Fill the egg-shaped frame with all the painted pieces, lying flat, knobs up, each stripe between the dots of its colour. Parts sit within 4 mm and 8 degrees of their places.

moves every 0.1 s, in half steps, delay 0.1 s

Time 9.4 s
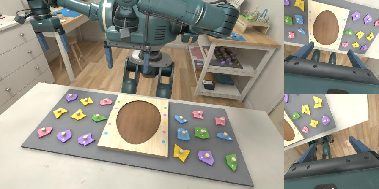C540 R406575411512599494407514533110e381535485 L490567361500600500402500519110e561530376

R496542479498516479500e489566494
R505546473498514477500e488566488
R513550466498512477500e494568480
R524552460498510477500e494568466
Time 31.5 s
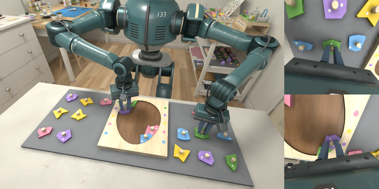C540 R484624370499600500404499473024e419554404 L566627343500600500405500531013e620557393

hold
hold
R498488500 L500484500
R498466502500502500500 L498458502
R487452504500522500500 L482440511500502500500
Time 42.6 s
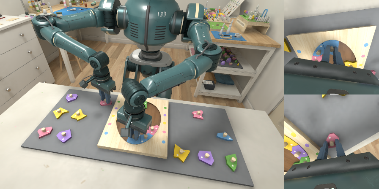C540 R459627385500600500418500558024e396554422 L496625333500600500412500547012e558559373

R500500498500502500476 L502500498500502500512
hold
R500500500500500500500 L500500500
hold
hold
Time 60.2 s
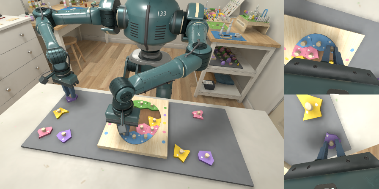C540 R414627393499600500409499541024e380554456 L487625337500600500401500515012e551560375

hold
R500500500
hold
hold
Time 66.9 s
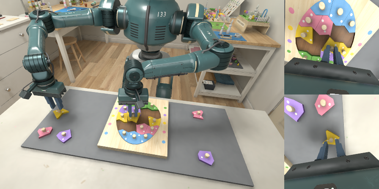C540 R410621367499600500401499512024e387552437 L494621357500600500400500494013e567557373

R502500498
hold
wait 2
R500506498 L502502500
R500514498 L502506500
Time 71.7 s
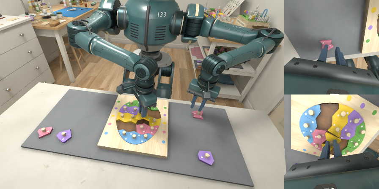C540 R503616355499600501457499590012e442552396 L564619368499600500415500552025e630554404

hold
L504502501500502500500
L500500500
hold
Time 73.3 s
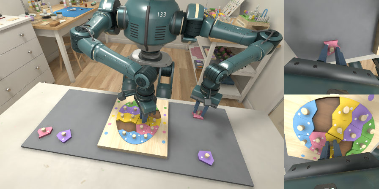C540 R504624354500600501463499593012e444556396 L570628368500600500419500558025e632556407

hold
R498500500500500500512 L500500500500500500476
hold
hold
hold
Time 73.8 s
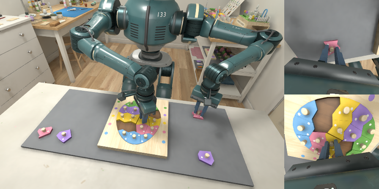C540 R504624354500600501463499593021e443556396 L570627368500600500419500558016e632556407

R502500500
hold
R500488500 L498486500500498500500
R498466500 L498458500
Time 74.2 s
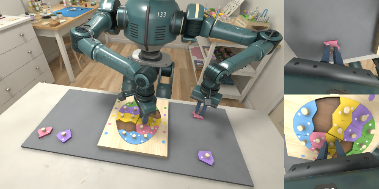C540 R504624354500600501463499593024e444556396 L570627368500600500419500558013e632556407

R478452496 L478442496500486500500
R449454492 L449444488500464500500
R415466488 L412460479500446500500e445484428
R387480484 L385476474500438500500e415488410
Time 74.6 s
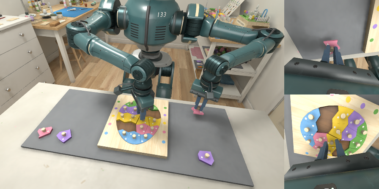C540 R500616353500600500463500593024e439552397 L565618367500600500412500548012e630554404

R371492483500502500500 L365490470500436500500e395496402
R363500482 L359498469500434500500e382500412
R363500482 L357500468500432500500
R363500482 L358500466500432502500
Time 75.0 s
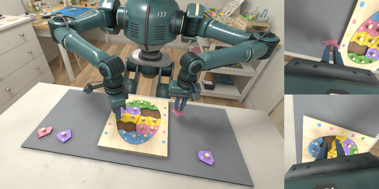C540 R474613350500600500464500593024e422550403 L539615361501600500400501504012e609552385

R363502482 L358500466500432502500
R363502480500502502500 L360500467500432502500
R363504480 L360502467500432500500
R363510482 L364502468498434500500
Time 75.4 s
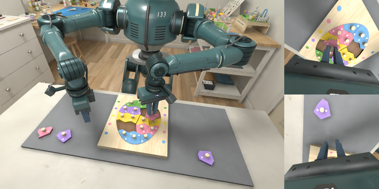C540 R445613346500600500465500594024e409551411 L509615354500600501410501457012e581553374

R367520482 L385506474498438502500
R371528481 L416514480498448502500
R391530485 L454524485500464502500
R421526489 L481534492
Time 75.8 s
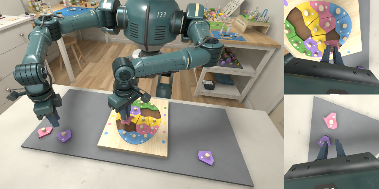C540 R417617342500600500465500594024e403554415 L485616349500600500436500423012e556555374

R454518493 L497532495
R482508497 L502518498
hold
L500498500500498500500
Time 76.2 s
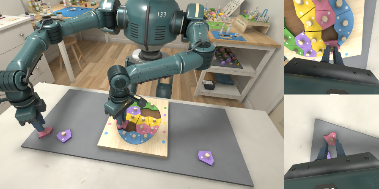C540 R406621341500600500465500594024e404556415 L483621348500600500442500419012e553558374

R500500500500502500500
hold
R500500500
R500502500 L500502500
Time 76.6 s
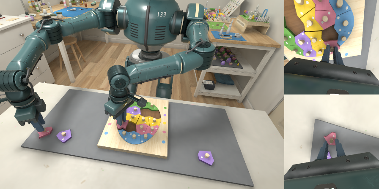C540 R406621341500600500466500594024e404556415 L483621348500600500443500418012e553558374

R500510498 L500504500
R500518498 L500508500
R502522500 L500512500
R502522500 L500514500
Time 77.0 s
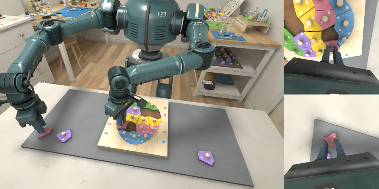C540 R406623341500600500466500594024e404557415 L483622348500600500442500418012e553558374

R500518500 L498510502
R500510500 L495508503
hold
R500502500 L498506502
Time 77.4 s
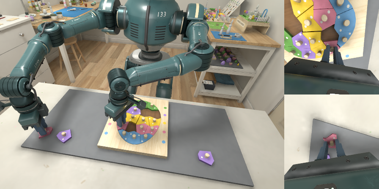C540 R406626341500600500466500594024e405559414 L483624348500600500442500418013e552559374

R498502500 L498504502
hold
hold
hold
R500500500500500500476 L498502502500500500512
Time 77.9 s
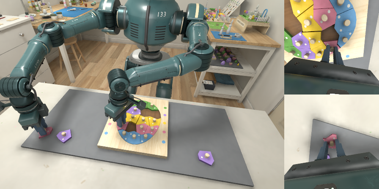C540 R406626341500600500466500594024e405559414 L483625348500600500442500418012e552560375

hold
hold
hold
hold
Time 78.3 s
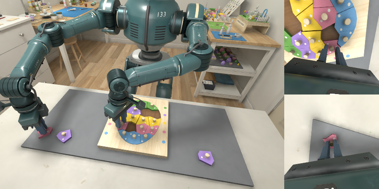C540 R406626341500600500466500594013e405559415 L482625348500600500442500418024e552560375

hold
R500484500 L500486498
R502458500500498500500 L502464498
R520440502500490500500e494464501 L518452493
R552442504500478500500 L540454485
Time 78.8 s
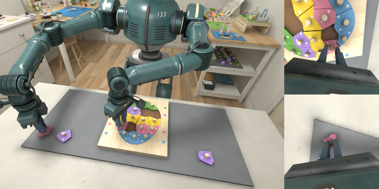C540 R406624341500600500466500594012e404557415 L483623348500600500442500418024e552558374

R587458504502466500500 L568466472500502500500
R615478506502460500500 L591480462
R633492507500458500500 L604492457500504500500
R639498508500458498500 L608498456
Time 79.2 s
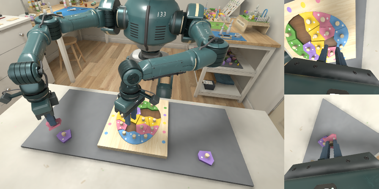C540 R422614342499600501446499584012e405552414 L495614343500600500442500419024e564554373

R641498509500456498500 L610500456500502500500
R641500509500456498500 L611502454500502500500
R641500509500458500500 L611502454500504500500e571492512
R641500509500458500500e573496459 L608500456
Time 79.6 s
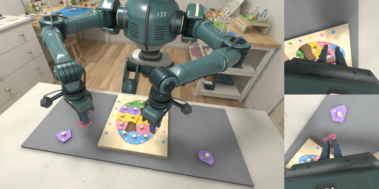C540 R451613343499600500423499563012e413551407 L518614334500600500440500420024e582554374

R639500508500458500500e581494461 L609502454500502500500
R633500507500458498500 L611510454500502500500
R613508505500462498500 L608522456
R581514503500468498500 L604528457500502498500
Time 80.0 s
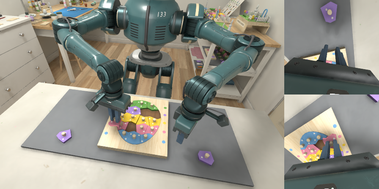C540 R480614345499600500407499537012e430551400 L541615325499600500438500421024e595553377

R546524503498478500500 L588530464500504498500
R520532502 L564528474
R504532501500496500500 L538518485498502500500
hold
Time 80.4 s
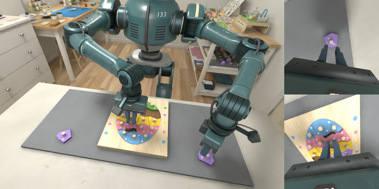C540 R492618346499600500402499521012e438554397 L560621317500600501437500423024e600556380

L502500498
hold
R500500500
R500502500 L500504500
R500504500500498500500 L500510500
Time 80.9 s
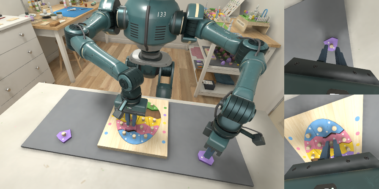C540 R492620346499600500402499521012e439555397 L562622317500600500436500423024e601557380

R500508500 L500518500
R500512500500498500500 L500522500
R500514500 L500522500
R500514500 L500518500
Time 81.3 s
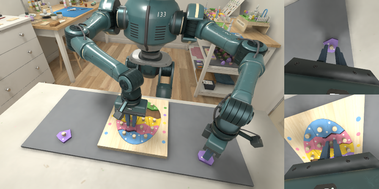C540 R492621346499600500402499520012e439556397 L562624317500600500436500423024e600558380

R500510500 L500512500
hold
hold
hold
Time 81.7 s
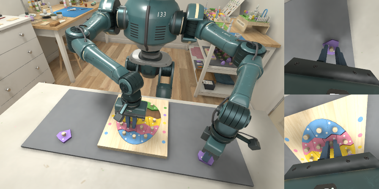C540 R492624346499600500402499519012e439557397 L562627317500600500436500423024e600559380

R500500500500500500512 L498500500500500500476
hold
L500500500
hold
hold
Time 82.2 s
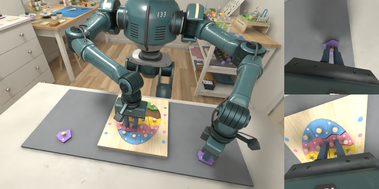C540 R492624346499600500402499519024e439557397 L562627317500600500436500423013e600559380

hold
R500486500 L500484500500498500500
R498464500500502500500 L498458502
R484450497500514500500 L485440515500482500500
R462454495500532500500 L462442538500454500500
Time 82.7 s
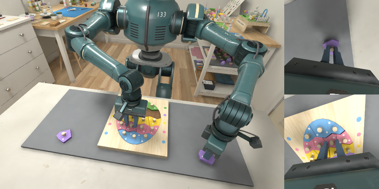C540 R492621346499600500402499520024e439555397 L562624317500600500437500422012e600558380

R435466489500548500500 L435458561502430500500
R413482487500556500500 L413476581502418500500
R401492485500560500500 L400492595502414500500
R395498486500560500500 L397498600502412500500
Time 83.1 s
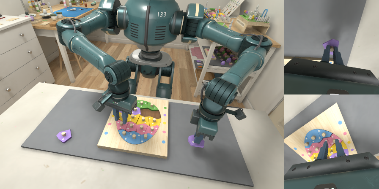C540 R482613344499600500410499543024e430551399 L552615326500600500468500405012e602554381

R393500485500560500500 L395500600502410500500e467492483
R393502483500560500500 L395500600502410500500
R395504484500560500500 L396500598500412500500
R395512484500560502500 L402502597502412500500
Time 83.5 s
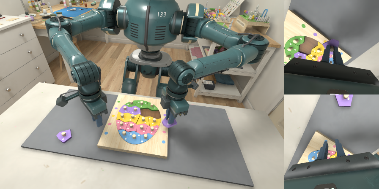C540 R458613341500600500441500581024e419551404 L528614348500600500537500407012e596552378

R397520486500560502500 L417508582502418500500
R401530485500560500500 L438514559502430500500
R415530488500554500500 L463524534500450500500
R439526490500546500500 L485534515500476500500
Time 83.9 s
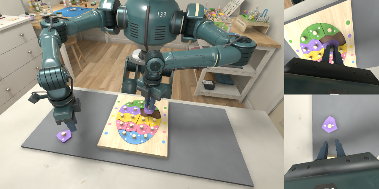C540 R436617338500600500481500598024e413553408 L510616365500600500581500442012e584554374

R464516495500532502500 L497532504
R486508497
R496502499 L500504498
hold
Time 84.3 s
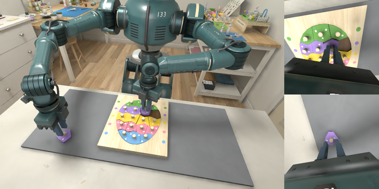C540 R427621336500600501505499600024e412556409 L508621367500600500587500451012e582557374

hold
hold
hold
R502500498
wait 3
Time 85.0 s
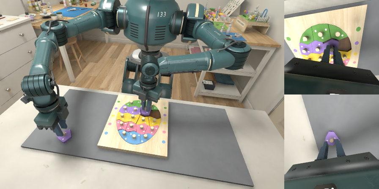C540 R427621336500600500505500600024e412556409 L508621367500600500587500451012e582557374

R500506500 L500502500
R500514502 L500504500
R500520502 L500510500
R500522500 L500514500
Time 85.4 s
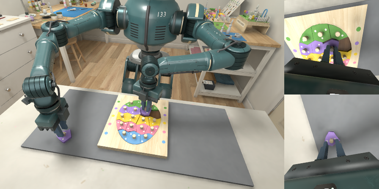C540 R427622336500600501504499600024e412556409 L508622367500600500587500451012e582557374

R500520500 L498512502500502500500
R500516500 L496508501
R498508500 L496506501500502500500
hold
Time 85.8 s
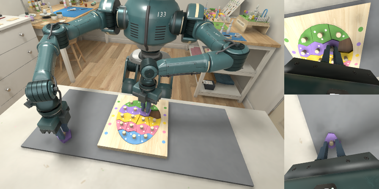C540 R427626336500600501504499600024e412558408 L508624367500600500586500450012e582558374

R500500500 L500502500
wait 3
R500500500500500500476 L500500500500500500512
hold
hold
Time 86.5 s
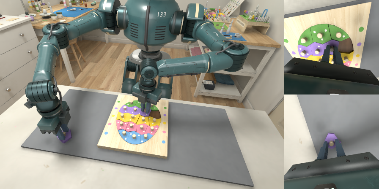C540 R427626336500600500504500600024e412558408 L508625367500600500586500449014e581558374

hold
hold
hold
R500484500 L500484500
R502458500500498500500 L502456500
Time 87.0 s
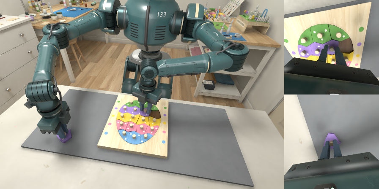C540 R427626336500600501504500600012e412558408 L508625367500600500586500449024e581558374

R517440505500482500500 L516434501
R546444515500454500500 L538434501
R579460523500432500500e500470500 L564446498e531482508
R604476530500420498500 L584462498e581476526
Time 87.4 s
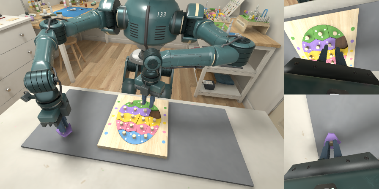C540 R431617338500600500490500599012e411553409 L511614367500600500586500449024e586553375

R619490537502414498500 L600476499
R627498541502414500500 L606482500
R627500539500414500500 L604486500
R627500539500414498500 L604486500
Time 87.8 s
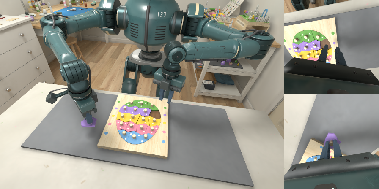C540 R455613345499600500435499576012e414550407 L530607367500600500586500449024e604550382

R627500539500416498500 L604486500
R627500539500416498500 L602484499
R627500539500414498500 L602484499
R627500539500414500500 L604486500
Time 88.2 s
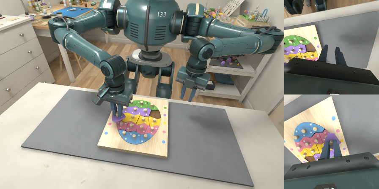C540 R481613353499600500403499524012e425551401 L552604367500600500586500449024e622550395

R625500538500414500500 L604486500
R619500537500416500500 L604484500
R600506531500422498500 L602484499
R573514522500434498500 L598486499
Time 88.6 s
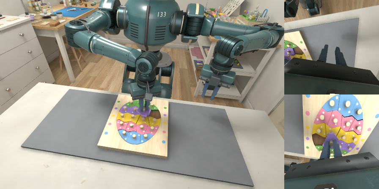C540 R507614361499600500407499463012e442552396 L574601367500600500586500449024e635550411

R544524513500456498500 L582488499
R519534506500480500500 L559490499
R504532501 L535494501
L515496499
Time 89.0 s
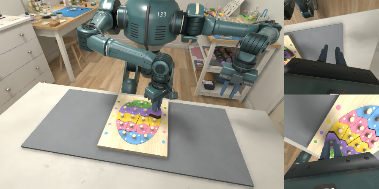C540 R518618364500600500425500434012e451555395 L591598368500600500586500449024e641551423

R498504500
L500500500
R498500500500500500500
R498502500
R500504500
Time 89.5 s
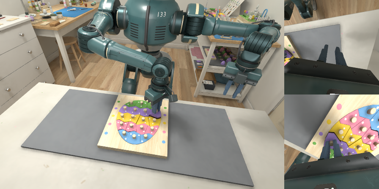C540 R518620364499600500425499434012e451556395 L593598368500600500586500449024e641551424

R500510500
R500514500
R500514500
R502508500
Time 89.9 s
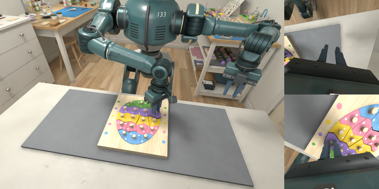C540 R518622364499600500425499434012e451557395 L593598368500600500586500449024e641551424

R502506500
R500506500
hold
R500502500
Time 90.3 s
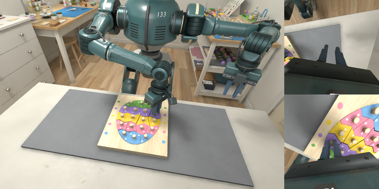C540 R518624364499600500425499434012e451557395 L593598368500600500586500449024e641551424

hold
hold
R500502500500500500512
hold
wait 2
